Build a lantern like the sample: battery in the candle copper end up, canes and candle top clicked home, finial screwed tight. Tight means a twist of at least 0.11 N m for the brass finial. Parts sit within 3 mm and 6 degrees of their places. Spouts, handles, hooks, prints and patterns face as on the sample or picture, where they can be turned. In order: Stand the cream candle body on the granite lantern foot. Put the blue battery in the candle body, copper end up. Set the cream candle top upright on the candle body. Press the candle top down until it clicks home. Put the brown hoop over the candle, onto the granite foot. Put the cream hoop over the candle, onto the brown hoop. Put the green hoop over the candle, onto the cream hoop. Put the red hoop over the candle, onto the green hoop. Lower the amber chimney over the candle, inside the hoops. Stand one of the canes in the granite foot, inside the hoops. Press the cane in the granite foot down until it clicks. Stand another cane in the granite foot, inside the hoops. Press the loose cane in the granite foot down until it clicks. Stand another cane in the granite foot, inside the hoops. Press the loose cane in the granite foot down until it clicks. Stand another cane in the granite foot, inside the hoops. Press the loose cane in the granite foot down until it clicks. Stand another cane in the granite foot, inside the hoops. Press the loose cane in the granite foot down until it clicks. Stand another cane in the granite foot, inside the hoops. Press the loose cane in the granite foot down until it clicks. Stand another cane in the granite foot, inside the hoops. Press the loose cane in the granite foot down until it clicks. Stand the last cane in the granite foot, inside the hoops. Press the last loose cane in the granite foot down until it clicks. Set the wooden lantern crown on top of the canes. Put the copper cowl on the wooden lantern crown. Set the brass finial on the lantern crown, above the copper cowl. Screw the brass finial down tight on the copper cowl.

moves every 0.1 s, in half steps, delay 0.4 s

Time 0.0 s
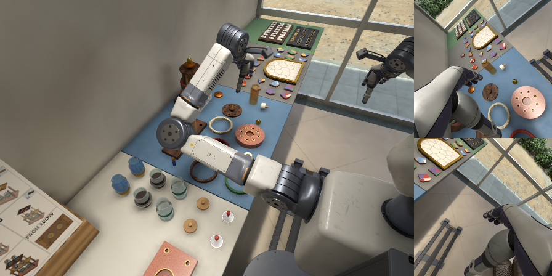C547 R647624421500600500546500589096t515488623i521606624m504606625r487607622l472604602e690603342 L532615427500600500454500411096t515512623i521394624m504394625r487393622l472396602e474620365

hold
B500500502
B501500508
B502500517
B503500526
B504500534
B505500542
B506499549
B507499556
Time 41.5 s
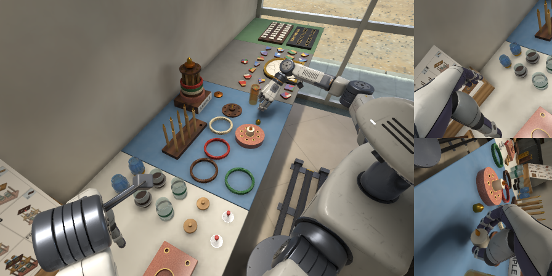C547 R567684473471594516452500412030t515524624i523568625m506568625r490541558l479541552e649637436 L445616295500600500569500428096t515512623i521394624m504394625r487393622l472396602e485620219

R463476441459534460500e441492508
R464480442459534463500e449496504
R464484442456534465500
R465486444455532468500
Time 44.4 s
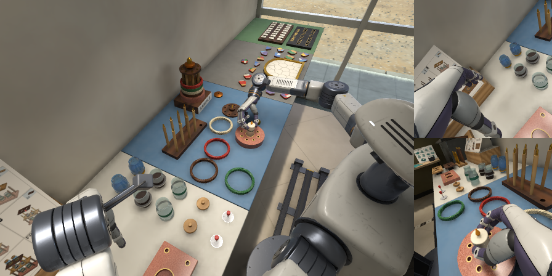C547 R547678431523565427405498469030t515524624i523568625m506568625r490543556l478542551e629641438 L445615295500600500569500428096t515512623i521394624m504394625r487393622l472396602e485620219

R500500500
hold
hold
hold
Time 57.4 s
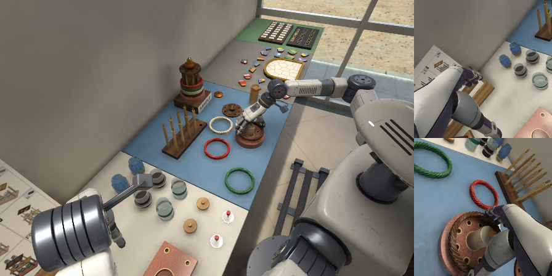C547 R547684430500600500405500469096t515479618i521613621m504611623r487606622l472602604e650633436 L445615295500600500569500428096t515512623i521394624m504394625r487393622l472396602e485620219

R500504500496500501500
R498508501493500500500
R498510501
R500508500497500500500
R500508500
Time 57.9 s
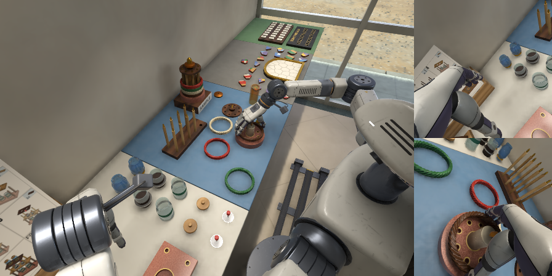C547 R547684430500600499405500469096t515479618i521613621m504611623r487606622l472602604e650634436 L445615295500600500569500428096t515512623i521394624m504394625r487393622l472396602e485620219

R500508500
hold
hold
hold
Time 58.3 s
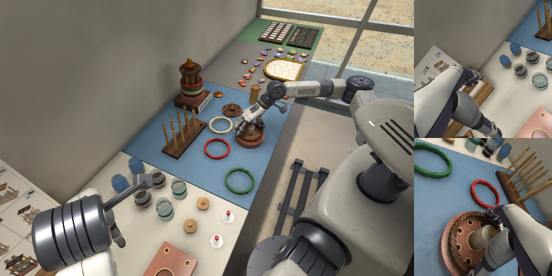C547 R547686430500600496405499469096t515479618i521613621m504611623r487606622l472602604e650635436 L445616295500600500569500428096t515512623i521394624m504394625r487393622l472396602e485620219

Rt497505502i499494502m500498500r501498501
R500496500t501500500i500499500m500500501r500500501
Rt500498499i500502499m500502499r500502499l500502499
R500494500t501496497i500504497m500504497r500504498l500504498
R500484500t502492494i500512490m500511491r500517489l500514489
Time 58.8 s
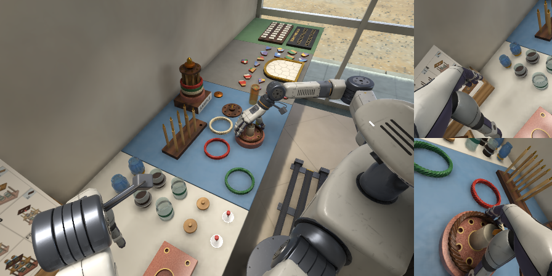C547 R546686430500600496405499469096t515479618i521613621m504611623r487606622l472602604e650635436 L445615295500600500569500428096t515512623i521394624m504394625r487393622l472396602e485620219

R500474503500502500500t499490492i500512490m500512491r501514490l498517485
R491466519500516500500t499495496i500508494r501509493
R482464540500532500500t499499499i500502499r500506495
R468466558502548499500i500499501l499504496
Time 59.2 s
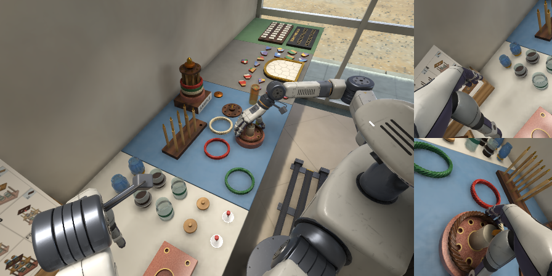C547 R546686430500600496405499469096t515475616i521616619m504614621r487610620l472604602e650634436 L445616295500600500569500428096t515512623i521394624m504394625r487393622l472396602e485620219

R457470563503560500500l499503497
R447476560503566500500
R443484551503566500500e447474508
R436494541502566499500l500501499
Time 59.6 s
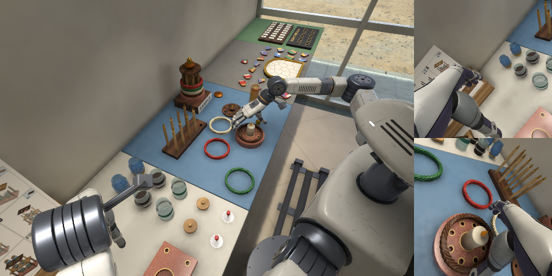C547 R544679435500600496402499483096t515468611i521626611m504625613r488624610l471618591e648632437 L445615295500600500569500428096t515512623i521394624m504394625r487393622l472396602e485620219

R428500534503566498500
R423516523503566498500
R420532515503566498500
R429558507502556499500
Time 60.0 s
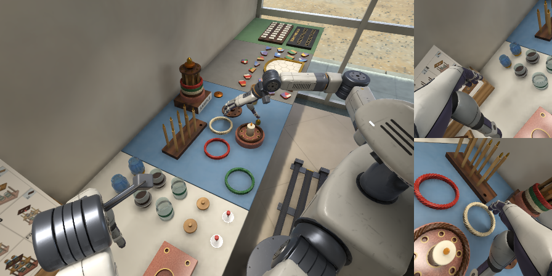C547 R534675446499600498404500527096t515468611i521625612m504625613r487626609l470621588e638627438 L445615295500600500569500428096t515512623i521394624m504394625r487393622l472396602e485620219

R443574499502542499500
R466570497502526499500
R484550499
R497524500
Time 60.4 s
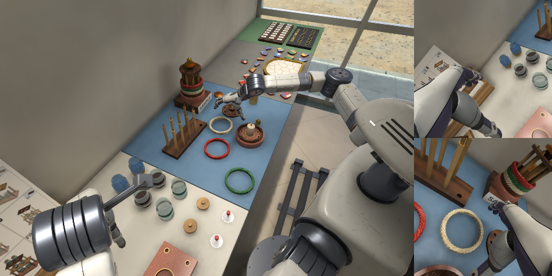C547 R517680451500600499428501569096t515468611i521625612m504625613r487626609l470621588e619628438 L445616295500600500569500428096t515512623i521394624m504394625r487393622l472396602e485620219

hold
hold
hold
hold
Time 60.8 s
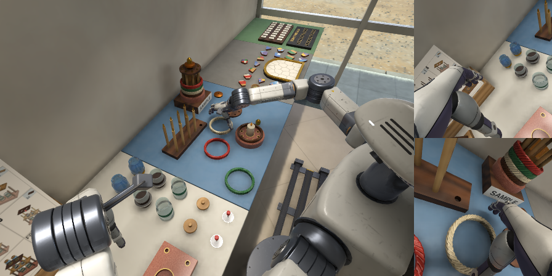C547 R512690451500600500436501577096t515468611i521625612m504625613r487626609l470621588e611633437 L444616295500600500569500428096t515512623i521394624m504394625r487393622l472396602e485620219

R501510502t500507505i500486509m500488508r500488509l502489510e500496500
R503518500t500512508m500488509
R500520500i500487509m500488508r500487509l501489509
R499518498t500507504i500496503m500495503r500494503
Rt500501501i499500500m499500500r500494503l500496503
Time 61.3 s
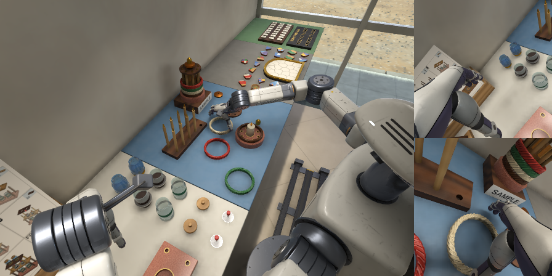C547 R512691450500600500436500577096t515470612i521622614m504623615r487624611l471619590e611633437 L445615295500600500569500428096t515512623i521394624m504394625r487393622l472396602e485620219

Rt501498498i499497500m500500499
R501506502t501503500i499494502m500498500
Rt500506501i500493502m500497500
Rt499508503i500493503m500495502r500499501l500499501
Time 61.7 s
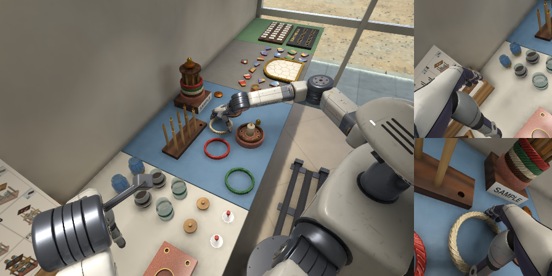C547 R512694450500600500436500577096t515477617i521614620m504612622r488612619l472609599e611634437 L445615295500600500569500428096t515512623i521394624m504394625r487393622l472396602e485620219

Rt499510504i500490504m500494503r500496501l500497502
hold
Ri500489505r500498501
R500502500500502500500t498508502i500488504m500493501r501500500l500499501
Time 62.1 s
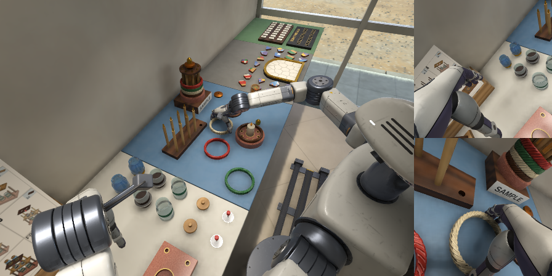C547 R513695450500600500436500577096t516478617i521613620m504612621r488609620l472607601e611634437 L445616295500600500569500428096t515512623i521394624m504394625r487393622l472396602e485620219

hold
R500504500500500500500t497507502r500498501
R500496500
R502482499
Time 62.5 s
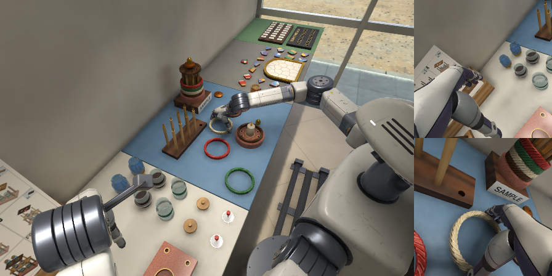C547 R513694450500600500436500577096t516479618i522614620m504612623r487608621l472603603e611634437 L445615295500600500569500428096t515512623i521394624m504394625r487393622l472396602e485620219

R507458495i499489504m500494501r501497501
R517428490
R533412481
R546406472e543452506
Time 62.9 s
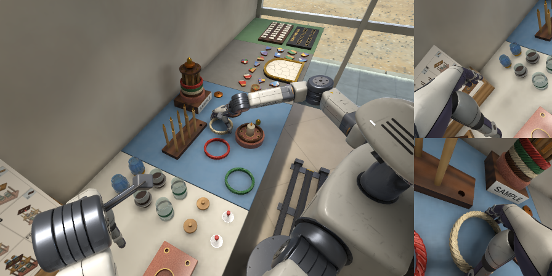C547 R513693450500600500436500577096t515479618i522613620m504611623r487608621l472602604e611633437 L445616295500600500569500428096t515512623i521394624m504394625r487393622l472396602e485620219

R559414465e552456504
R565420461e558460502
R575434456e566468499
R583444451
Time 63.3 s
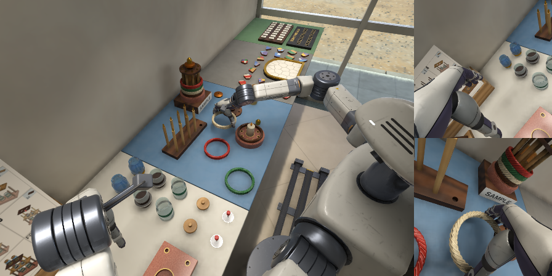C547 R519678447500600500436500577096t515479618i522613621m504611623r488607622l472602604e618627438 L445615295500600500569500428096t515512623i521394624m504394625r487393622l472396602e485620219

R584476449
R578508451
R562548463
R541576475
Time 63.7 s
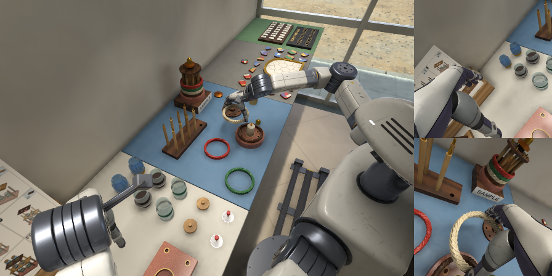C547 R533664438500600500436500577096t515479618i522613621m504611623r488607622l472602604e631620438 L445616295500600500569500428096t515512623i521394624m504394625r487393622l472396602e485620219

R522580486e520528500
R510562493
R502534499
R500516500
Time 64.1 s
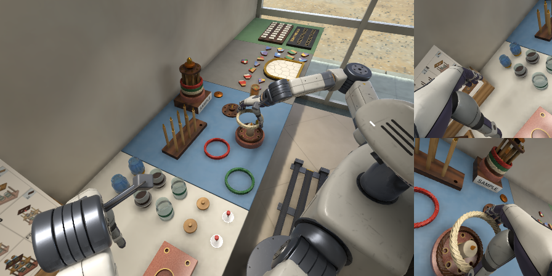C547 R546670431500600500436500577096t515479618i522613621m504611623r488607622l472602604e642624438 L445615295500600500569500428096t515512623i521394624m504394625r487393622l472396602e485620219

R500504500
hold
hold
R497504500
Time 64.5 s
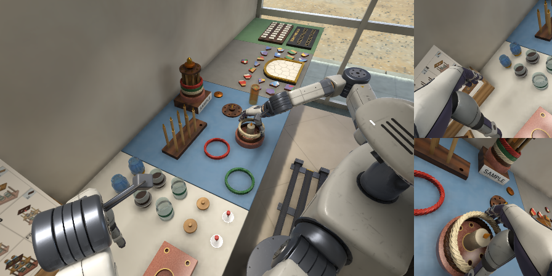C547 R547679430500600500436500577096t515479618i522613621m504611623r488607622l472602604e642627438 L445616295500600500569500428096t515512623i521394624m504394625r487393622l472396602e485620219

R497510500
R497514500
R500512500
R500508500
R500506500
R500504500
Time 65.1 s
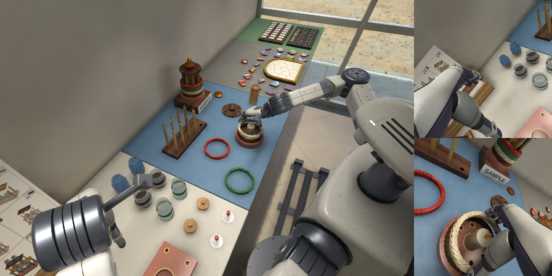C547 R547681430500600500436500577096t515479618i522613621m504611623r488607622l472602604e642627438 L445615295500600500569500428096t515512623i521394624m504394625r487393622l472396602e485620219

hold
hold
R500500500t499504502i499494502m500497501r500499500
R500498500t500501500i500500501m500500501r500500501l500501500
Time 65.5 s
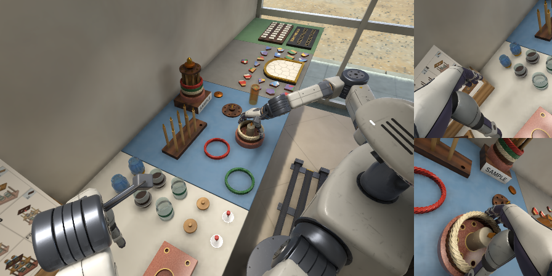C547 R547682430500600500436500577096t515479618i522613621m504611623r488607622l472602604e642628438 L445615295500600500569500428096t515512623i521394624m504394625r487393622l472396602e485620219

R500496500t499498499i500502499m500502499r500502499l500502499
R500492500t503496497i500503497m500504497r500504497l500503498
R500482500t502492494i500509491m500510491r500516489l500512491
R499472496t499491493i500512489m500512491r500513491l499515488
R493466473500502500500t498495495i500508493r500510493
R483466446500504500500r500505496
